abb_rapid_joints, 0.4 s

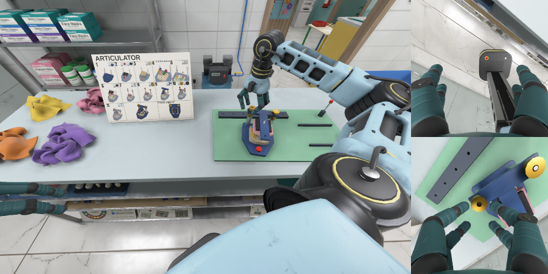R joints 84 87 -73 103 -88 101 4, 411 -454 143, 0 0 -100, -98 -20 0, 31, tips 19 -23 131, 19 24 131, -19 24 131, -19 -23 131. L joints 125 65 -101 128 -65 98 -27, 350 216 214, 0 0 -100, 0 -100 0, 112, tips 19 66 131, 19 -66 131, -19 -66 131, -19 66 131. Torso joints 676. Base. Head -33 50. Camera 117 -43 512, 54 -35 -76, -55 -84 0
T_ROB_R: MoveAbsJ [84.1,86.6,-73.4,102.6,-88.3,100.6,4.3], vmax, fine, tool0;
T_ROB_R: g_MoveTo 30.9;
T_ROB_R: Set_thumb [19.0,-23.5,130.9];
T_ROB_R: Set_index [18.6,23.6,131.2];
T_ROB_R: Set_middle [-18.6,23.6,131.1];
T_ROB_R: Set_ring [-18.6,-23.4,130.7];
T_ROB_L: MoveAbsJ [125.2,64.8,-100.8,127.6,-65.3,97.7,-26.9], vmax, fine, tool0;
T_ROB_L: g_MoveTo 111.7;
T_ROB_L: Set_thumb [18.6,66.1,131.0];
T_ROB_L: Set_index [18.6,-66.1,131.0];
T_ROB_L: Set_middle [-18.6,-66.1,131.0];
T_ROB_L: Set_ring [-18.6,66.1,131.0];
Set_torso [676.3];
Set_base [0.0,0.0,0.0];
Set_head [-33.2,49.7];

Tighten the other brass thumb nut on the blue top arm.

T_ROB_R: MoveAbsJ [81.4,90.1,-71.6,104.1,-87.9,99.4,-56.3], vmax, fine, tool0;
T_ROB_R: g_MoveTo 30.5;
T_ROB_R: Set_thumb [19.0,-24.1,130.9];
T_ROB_R: Set_index [18.6,23.3,131.1];
T_ROB_R: Set_middle [-18.6,23.7,131.0];
